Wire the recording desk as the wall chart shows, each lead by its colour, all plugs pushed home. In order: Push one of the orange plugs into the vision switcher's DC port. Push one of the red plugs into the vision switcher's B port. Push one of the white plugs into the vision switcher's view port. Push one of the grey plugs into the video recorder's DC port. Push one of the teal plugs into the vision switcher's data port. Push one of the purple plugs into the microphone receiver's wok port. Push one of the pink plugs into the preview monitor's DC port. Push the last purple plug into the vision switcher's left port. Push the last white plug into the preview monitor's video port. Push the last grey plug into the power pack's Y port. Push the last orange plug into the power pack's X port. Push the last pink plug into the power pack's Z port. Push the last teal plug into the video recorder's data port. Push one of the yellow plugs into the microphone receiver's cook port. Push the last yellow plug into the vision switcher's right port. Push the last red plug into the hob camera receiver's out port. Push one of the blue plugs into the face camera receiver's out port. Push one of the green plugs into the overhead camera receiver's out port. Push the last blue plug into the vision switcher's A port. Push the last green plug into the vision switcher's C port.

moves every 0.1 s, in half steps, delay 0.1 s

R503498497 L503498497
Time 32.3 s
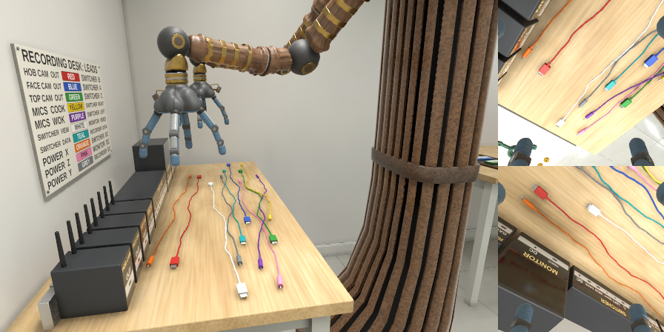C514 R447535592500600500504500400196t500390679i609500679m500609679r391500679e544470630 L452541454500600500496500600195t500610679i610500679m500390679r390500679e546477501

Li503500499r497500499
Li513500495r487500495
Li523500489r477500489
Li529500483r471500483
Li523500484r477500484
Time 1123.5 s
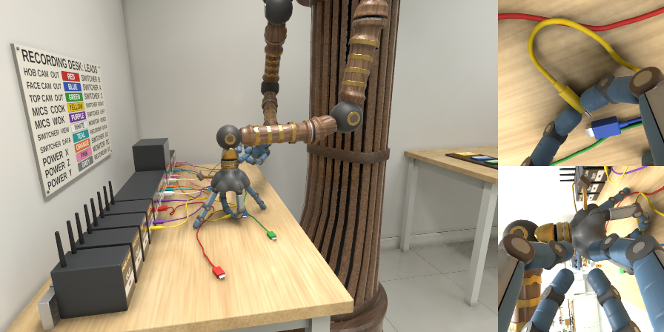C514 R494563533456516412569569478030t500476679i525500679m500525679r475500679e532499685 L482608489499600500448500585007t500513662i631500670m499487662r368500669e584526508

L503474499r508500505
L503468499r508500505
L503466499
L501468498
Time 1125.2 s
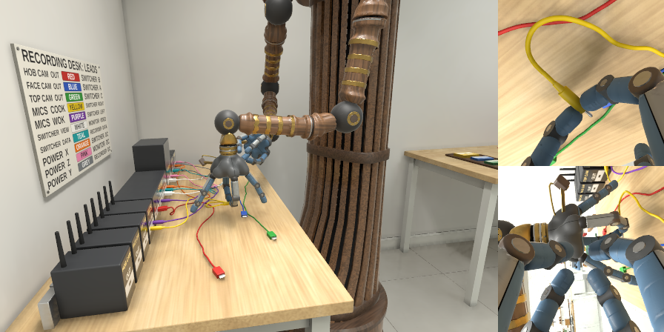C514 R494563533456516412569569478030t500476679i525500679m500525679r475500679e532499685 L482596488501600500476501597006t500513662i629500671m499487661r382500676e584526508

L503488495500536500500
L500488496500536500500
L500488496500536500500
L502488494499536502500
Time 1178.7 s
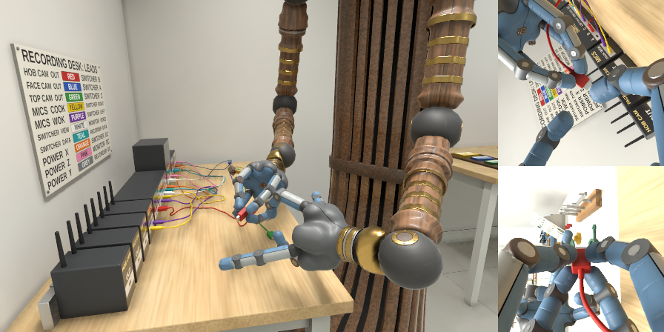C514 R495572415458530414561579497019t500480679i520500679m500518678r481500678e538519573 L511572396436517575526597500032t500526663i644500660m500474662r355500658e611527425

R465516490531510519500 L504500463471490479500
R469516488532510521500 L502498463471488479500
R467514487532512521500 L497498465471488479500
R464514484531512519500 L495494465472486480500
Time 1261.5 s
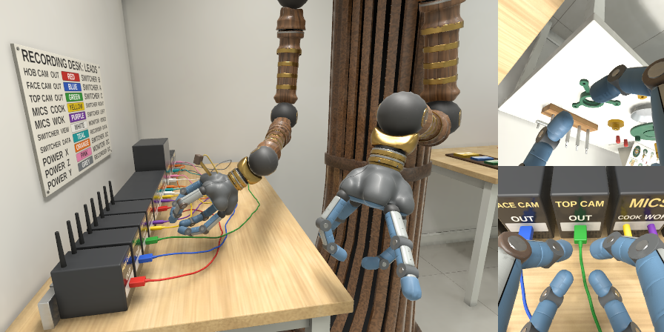C514 R452585438418556488530560575034t500473678i527500679m500527679r473500679e534527546 L544578366465590475593537506033t500526663i646500658m500474663r354500658e636525463

R532462507502502491500
R515478504
hold
hold
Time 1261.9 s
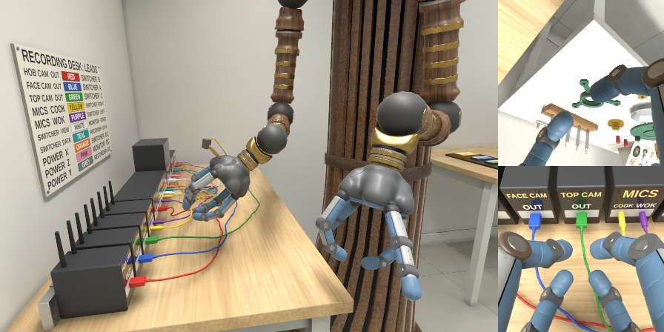C514 R460577439423562488534556575034t500473678i527500679m500527679r473500679e532527549 L544578366465590475593537506033t500526663i646500658m500474663r354500658e636525463

hold
Lt500503502i498500501m500496503r501500501
Lt500521513i490500508m500479513r510500508
Lt500545519i478500516m500456519r523500516
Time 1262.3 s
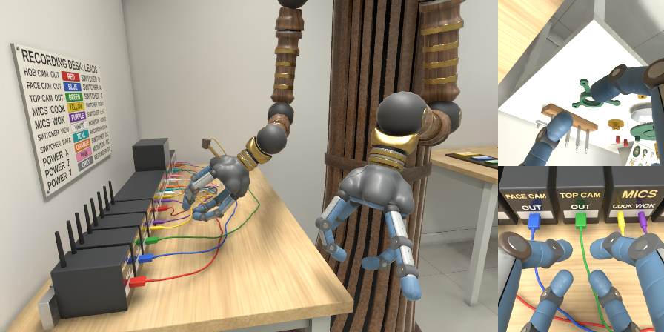C514 R460578439423562489534556575034t500473678i527500679m500527679r473500679e532527549 L544578366465590475593537506037t500528665i644500659m500472664r355500658e636525463

Lt500565514i470500518m500435514r531500518
Lt500559503i473500514m500441504r526500514
Lt500538496m500460497
Lm500480496
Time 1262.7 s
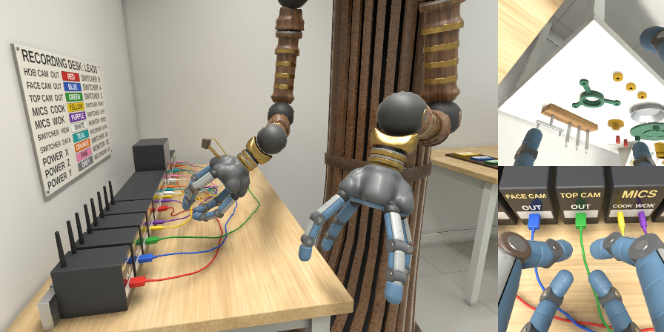C514 R460578439422562489534556575034t500473678i527500679m500527679r473500679e532527549 L544578366465590475593537506177t500600681i613500678m500403682r386500677e636525463

hold
Lr501500500
Rt500497502i504500502m500503501r495500502
Rt500479507i525500507m500521506r475500507
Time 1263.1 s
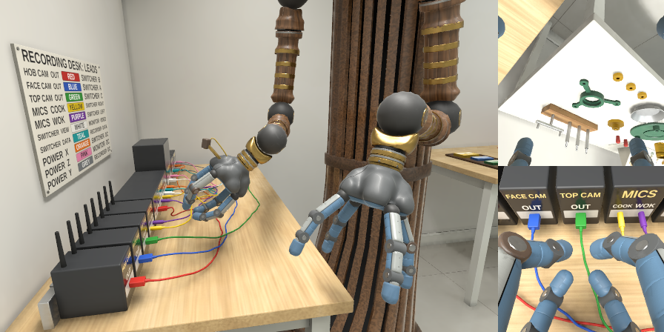C514 R460578439422562489534556575035t500473679i528500679m500527679r472500679e532527549 L544578366465590475593537506195t500610678i610500679m500391679r390500679e636525463

Rt500454508i570500505m500551507r430500505
Rt500439502i592500490m500570500r408500490
Rt500446496i584500476m500562494r416500477
Rt500462492i550500477r450500477
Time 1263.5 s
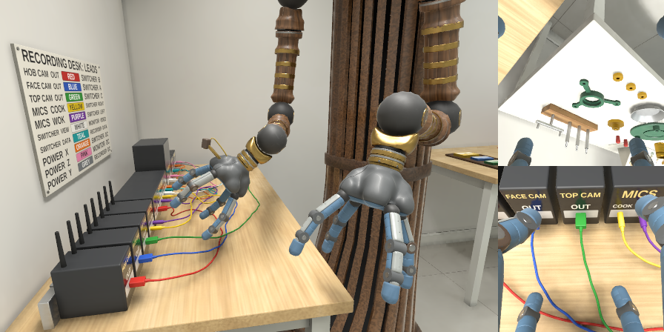C514 R460578439422562489534556575147t500418686i604500682m500584686r396500682e532527549 L544578366465590475593537506195t500610678i610500679m500391679r390500679e636525463

Rt500479494i522500487
Rt500490497i513500491r486500489
Rt500496499i509500493
R502496504498502499500t500511500m500497499 Lt500495500i496500500m500504500r504500500
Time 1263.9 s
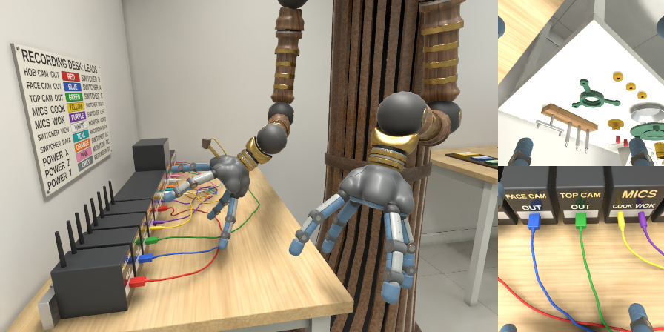C514 R460578439422562489534556575196t500389679i642500661m500609679r358500661e532527549 L544578366465590475593537506195t500610678i610500679m500391679r390500679e636525463

R506490512494508498500t500515500m500491500 Lt500490500i490500500m500509500r509500500
R509484519486516495500m500489500 Lt500488500i488500500m500512500r511500500
R511480526480522493500t500507499m500489499 Lt500490500i489500499m500511499r511500499
R515478531477526491500t500505500m500490500 Lt500493500i489500499m500511499r511500499
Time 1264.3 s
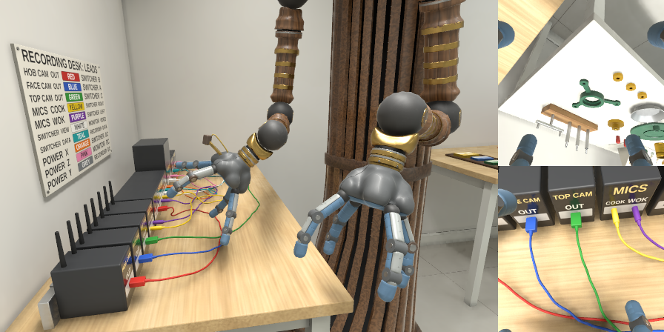C514 R461575441423564491542561568176t500404679i646500658m500599679r354500658e531527550 L544578366465590475593537506177t500598679i598500679m500402679r401500679e636525463

R515478534477526491500t500504500m500489500 Lt500495500i489500500m500511500r511500500
R516482532478526489500t500505500m500488500 Lt500495500i487500500m500513500r512500500
R512484531478528489500t500507500m500489500 Lt500494500i487500500m500513500r513500500
R513486530478528489500t500507500m500489500 Lt500493500i488500500m500512500r512500500
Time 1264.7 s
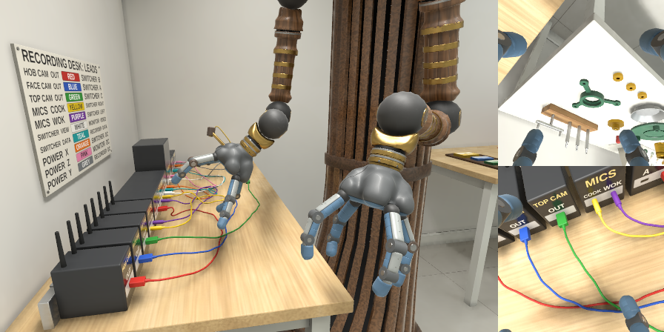C514 R465571449427569494560567543152t500411679i646500658m500583679r354500658e530526556 L544578366465590475593537506151t500589679i582500679m500419679r417500679e636525463

R511488528478528489500t500508500m500489500 Lt500492500i487500500m500512500r512500500
R511490528480528490500t500507500m500489500 Lt500491500i488500500m500512500r512500500
R511492526480528490500t500508500m500488500 Lt500491500i488500500m500512500r512500500
R508496526481530489500t500508500m500488500 L499498504498500499500t500490500i488500500m500512500r512500500
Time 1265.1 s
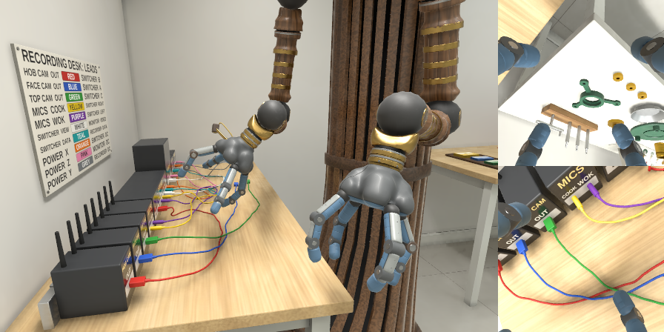C514 R467569454431573497571568521133t500420679i646500658m500572679r354500658e530526559 L544578366465590475593537506129t500580679i569500679m500431679r430500679e636525463

R508498523481530489500t500508500m500488500 L495498514492506494500t500490500i488500500m500512500r512500500
R506498522480528490500t500508500m500488500 L491500523486512489500t500489500i488500500m500512500r512500500
R503500522480528490500t500510500m500488500 L485498531481516486500t500488500i488500500m500512500r512500500
R502502521481530489500t500512500m500487500 L481494536475520484500t500488500i488500500m500512500r512500500
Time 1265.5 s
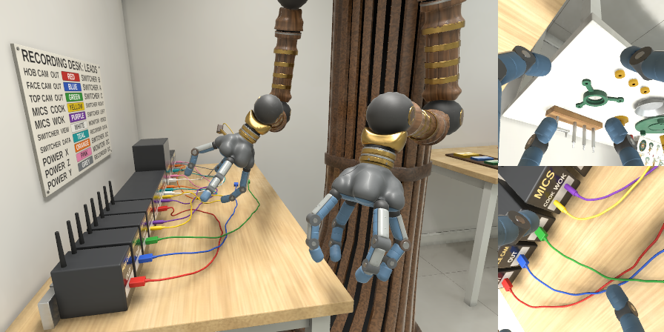C514 R468569459437578499578563494108t500430679i646500658m500558679r354500658e530526561 L542578369469590470595532498102t500566679i554500679m500445679r444500679e637524463

R503504520481530489500t500512500m500487496e499500504 L480490537472522484500t500488500i488500500m500512500r512500500
R504504518480530490500t500512500m500487491 L481488536474520485500t500488500i488500500m500512500r512500500
R501504518482530491500t500512500m500489489 L482486534472520487500t500488500i488500500m500512500r512500500
R500504517483530490500t500512497m500488488 L483484532471522489500t500488500i488500500m500512500r512500500
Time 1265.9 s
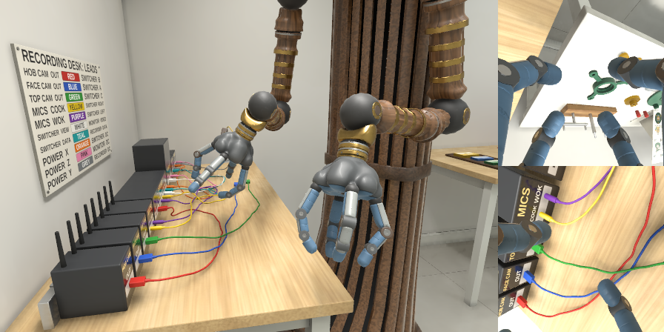C514 R469570463443582501578554467076t500446679i646500658m500541673r354500658e531526563 L538576376474586457596518477072t500551679i540500679m500460679r459500679e642523464

R502506514483530490500t500512492m500489492 L485482531472522491500t500488500i495500500m500505500r511500500
R502506514483530490500t500511490m500490496 L487480530472522491500t500488500i495500500m500506500r506500500
R501506516483530490500t500510488 L486480529470522493500t500488500i496500500r504500500
R501506516484532491500t500513491m500496499 L487482528471522496500t500498499i494500498m500506498r505500498
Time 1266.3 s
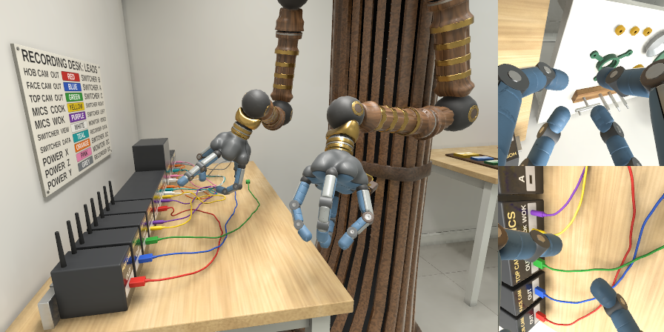C514 R469572466450587502571542443047t500461670i646500658m500528663r354500658e532526564 L534571382472577444591504459047t500535679i532500679m500469679r470500679e648521465

R499506514484532491500 L490484527471524496500t500499500i499500500m500501500r501500500
R500508513484532491500t500507498 L492484524471524496500t500499500i499500500m500501500r501500500
R500508513486532489500t500500501m500499499 L492486524471524496500t500495499i496500499m500504499r504500499
R502508514487532490500t500494503i498500501m500496498r503500502 L493488522470524497500t500499500i500500501m500500501r499500500
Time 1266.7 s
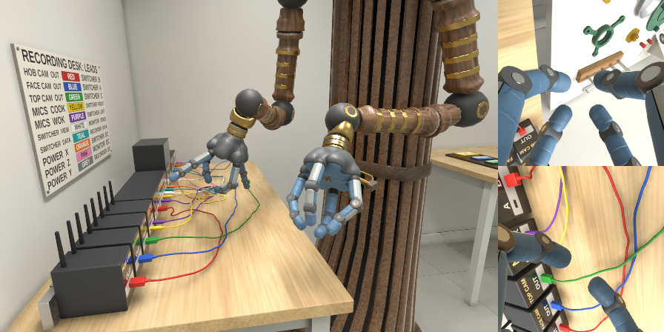C514 R469574469457590503556529422033t500473663i646500658m500526663r354500658e534526564 L531567387463565434582489444041t500532679i529500679m500471679r472500679e656518466

R502506514487532490500t500495500i500500499m500500501r499500500 L496490519471524499500t500499500i499500500m500501500r500500499
R502506514487532490500t500503499i501500499m500501501 L497492518471524499500t500499501i502500501m500498501r497500501
R503506512487532490500t500506497i501500499m500499500r499500499 L495494516471526499500
R503508512489534492500t500502499i501500500m500501500r499500500 L494496518473526500500
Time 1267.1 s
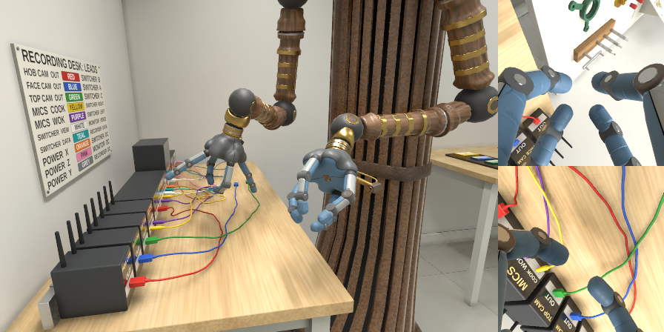C514 R470576472466594503534515407033t500472663i646500657m500525663r354500657e537526564 L529565392450549429568472433038t500529679i528500679m500472679r472500679e665514465

R503506512489534492500t500502500 L493498520474526501500i501500500m500499500
R503506512489534492500 L492500521474528501500
R506506512490534490500t500502500 L488498526474528501500
R506504512490534490500 L486498532476530502500
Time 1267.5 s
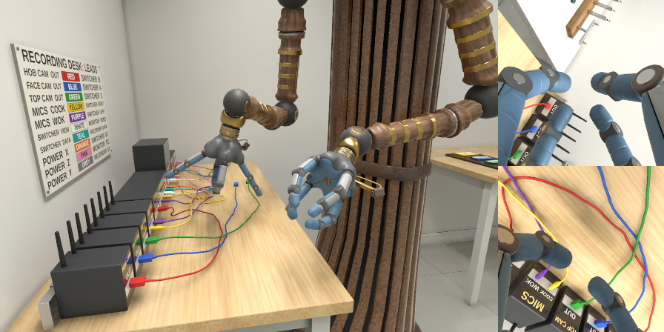C514 R471578475473596503509506401032t500474663i646500657m500525663r354500657e538526563 L526564396436536432554458427038t500529679i529500679m500471679r471500679e670512463

R506504512490534490500e500500503 L484498538478532503500
R507504510492534491500 L481498546479532505500
R507502510492534491500 L479498552482532504500
R507502510493534490500 L479498559483534502500
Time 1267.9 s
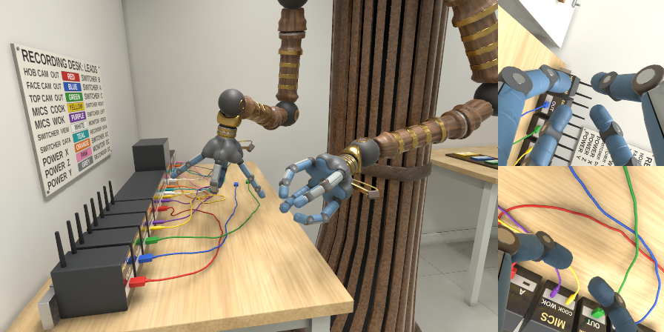C514 R472579477479598503486500401032t500474663i646500657m500525663r354500657e539526563 L522564405422526443539448424038t500529679i529500679m500471679r471500679e673510460

R510502510493534490500 L481496566485534504500
R510500510494534491500 L482498571485534504500
R511498508494534491500 L481500576485536504500
R510498507496534489500 L483502580486536502500
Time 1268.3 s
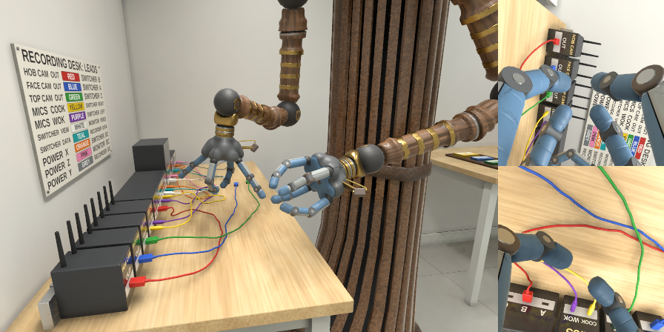C514 R474579479487599502460497408032t500474663i646500657m500525663r354500657e540526563 L517563420410519462520440423038t500529679i529500679m500471679r471500679e676509449

R508496509496534489500 L488506583487536500500
R510496507496534489500 L494506582489534502500
R510496507496536489500 L498506563490526500500
R508494506497534490500 L502506541494518498500
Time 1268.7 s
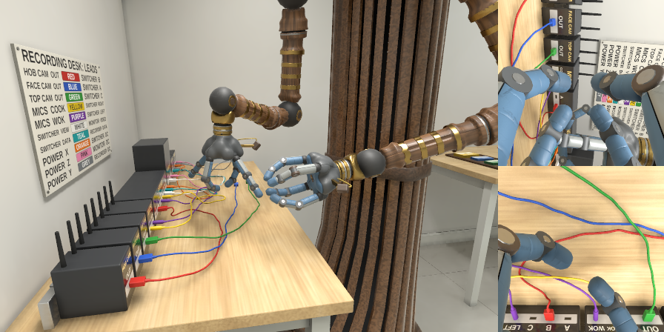C514 R476579480495600501437498423032t500474663i646500657m500525663r354500657e541527561 L514564438402515484501433426038t500529679i529500679m500471679r471500679e675509433

R506494505498524493500 L502502521
R505496504498516496500 L501500508
hold
hold
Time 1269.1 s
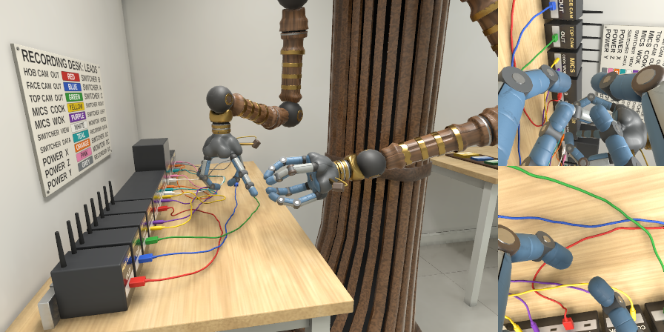C514 R477578480500600499424499435032t500474663i646500657m500525663r354500657e542527560 L514565442402516489497431427038t500529679i529500679m500471679r471500679e675508429

hold
hold
B500499499
B500497492
B499493480
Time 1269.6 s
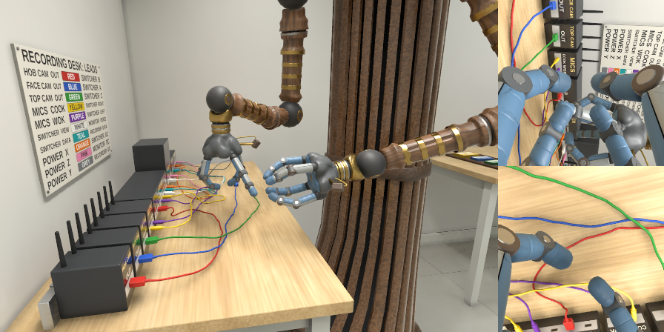C514 R477578481500600500424500435032t500474663i646500657m500525663r354500657e542527561 L514565443402516490496431427038t500529679i529500679m500471679r471500679e674508429

B497488467
B496484456
L500498507499500502500 B496481446
B496478437
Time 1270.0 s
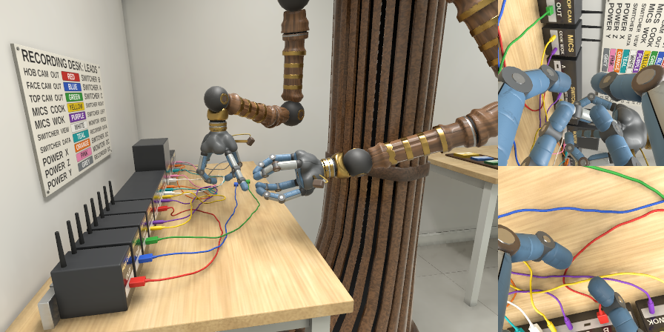C514 R473578499500600500417500443032t500474663i646500657m500525663r354500657e545527569 L505565457401516501489431428038t500529679i529500679m500471679r471500679e665508427

B495475431
B494474427
R503498503 B493474424
B493474424
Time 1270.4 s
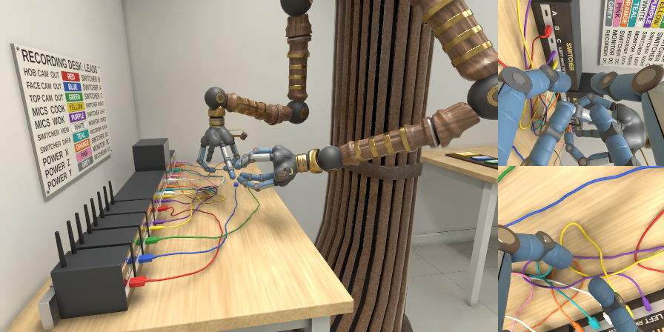C514 R469578535500600500407500462032t500474663i646500657m500525663r354500657e554527588 L492565487404515522474431432038t500529679i529500679m500471679r471500679e642508423

R504498501500500500500 B494474428
B495476433
B495479439
B496482448
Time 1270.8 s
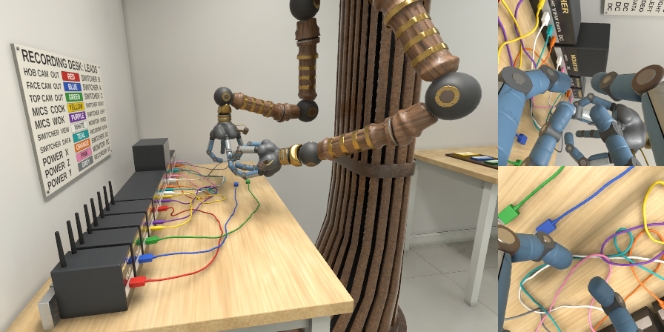C514 R474578572500600499401500483032t500474663i646500657m500525663r354500657e569527605 L486565521410515542460431439038t500529679i529500679m500471679r471500679e618508425

B497485458
R502498498 B498490470
B499494483
hold
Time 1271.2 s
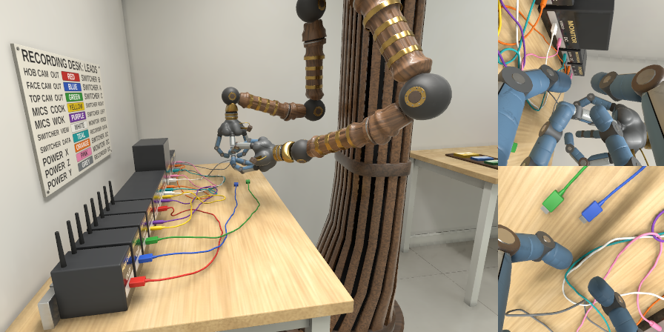C514 R480578592500600499400500495032t500474663i646500657m500525663r354500657e580527615 L486565539416515552453431445038t500529679i529500679m500471679r471500679e604508430

hold
hold
hold
hold
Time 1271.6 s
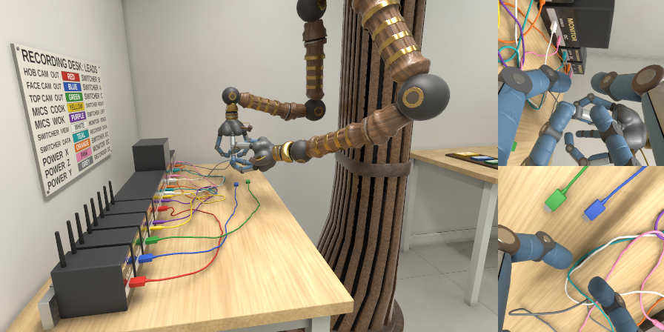C514 R480578591500600500400500495032t500474663i646500657m500525663r354500657e580527615 L486565538416515552453431444038t500529679i529500679m500471679r471500679e604508430

hold
R502520498
R504544494
R508564492
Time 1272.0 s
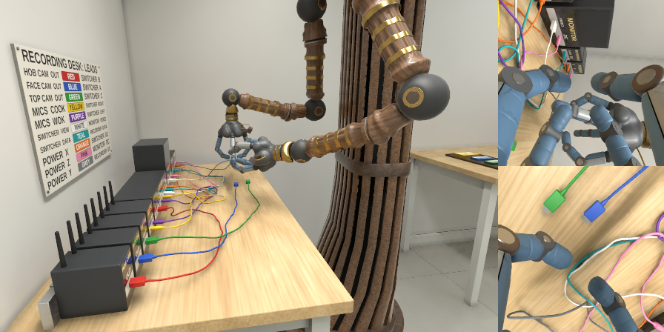C514 R480581591500600500400500495032t500474663i646500657m500525663r354500657e580527615 L486565539416515552453431444038t500529679i529500679m500471679r471500679e604508430

R512572492
R512562492
R510542496
R506520498
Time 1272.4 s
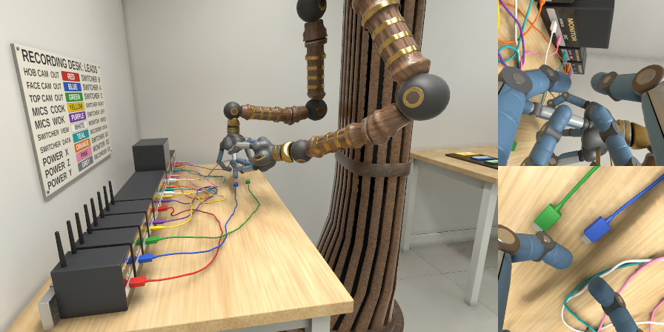C514 R482595589500600500400500495032t500474663i646500657m500525663r354500657e582526616 L486565539416515552453431444038t500529679i529500679m500471679r471500679e604508430

hold
hold
hold
R502512492500498500500
R502528484500496500500
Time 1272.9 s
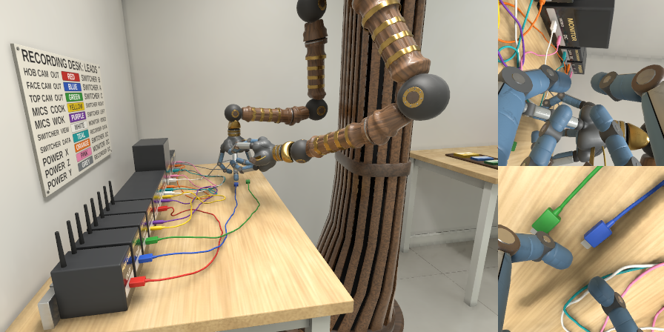C514 R482597589500600500400500495032t500474663i646500657m500525663r354500657e583526616 L486565539416515552453431444038t500529679i529500679m500471679r471500679e604508430

R502538480500494500500
R502542480500494500500
R504538488500496502500
R504528496500498502500
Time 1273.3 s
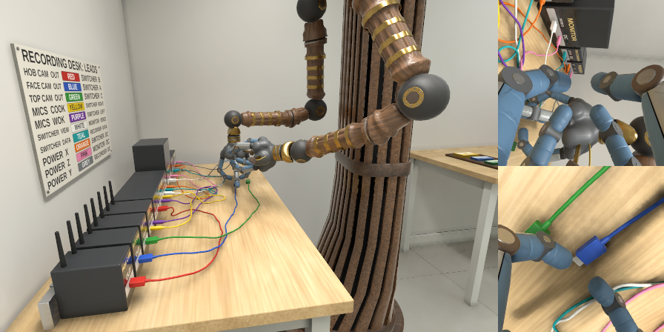C514 R482605585501600500400501491032t500474663i646500657m500525663r354500657e581527615 L486565539416515552453431444038t500529679i529500679m500471679r471500679e604508430

R504520502
R502516502
R500510502
Rt500500501
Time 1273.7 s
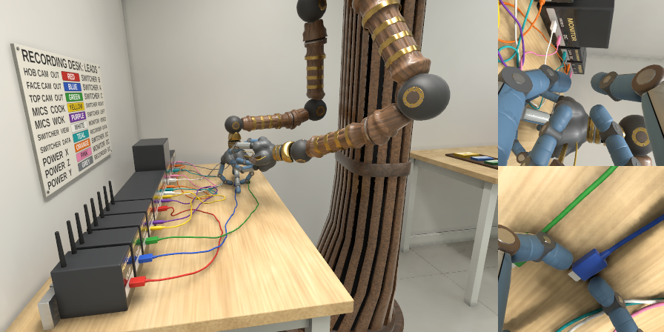C514 R482610584500600500401500490031t500475662i646500657m500525663r354500657e581527615 L486565539416515552453431444038t500529679i529500679m500471679r471500679e604508430

hold
Rt500502501m500498500
Rt500504500m500496500
Rt500505500
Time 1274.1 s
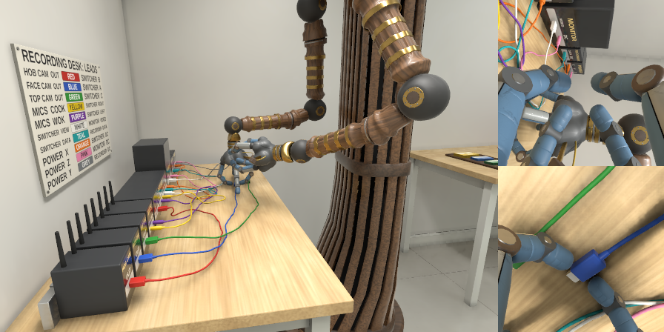C514 R482610584500600500400500490030t500476663i646500657m500525662r354500657e580527614 L486565538416515552453431444038t500529679i529500679m500471679r471500679e604508430

R504502502t500504501m500496501
Rt500504501m500496501
Rt500504501m500496501
Rt500500499m500499500
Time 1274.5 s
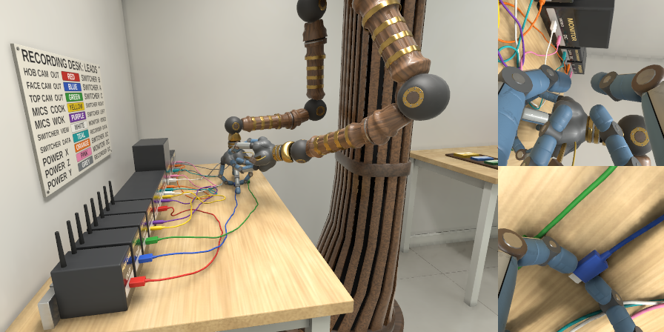C514 R482610584500600500401500490019t500481663i646500657m500520663r354500657e581527615 L486565539416515552453431444038t500529679i529500679m500471679r471500679e604508430

Rt500501498i498500502m500497497r504500503
Rt500503497i493500506m500495495r507500506
Rt500503498i492500507m500495497r508500506
Ri492500507r508500506
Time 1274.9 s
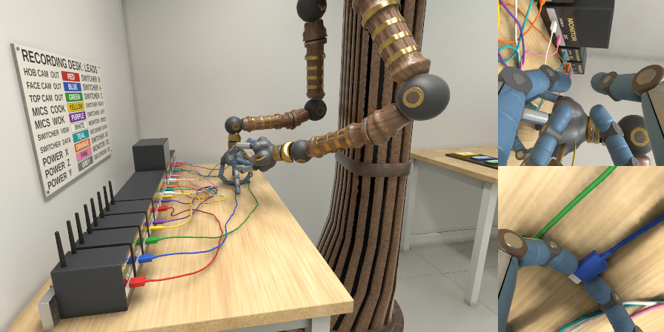C514 R482610584500600500401500490017t500482662i642500661m500519661r358500661e581527615 L486565539416515552453431444038t500529679i529500679m500471679r471500679e604508430

Ri492500506r508500506
Ri491500507r508500506
hold
R502502502i492500506r508500506
